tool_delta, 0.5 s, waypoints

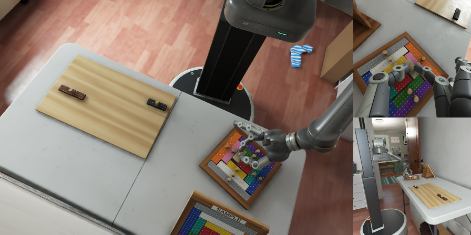R 353 939 307, -63 78 2, -5 -7 100, 10, tips 0 -19 176, 30 111 168, 0 14 178, -30 111 168. Camera 1015, 9 90 42, 99 -10 0

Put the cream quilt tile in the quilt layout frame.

R486499513499500501490t500503499i500500500m500495498r500500500
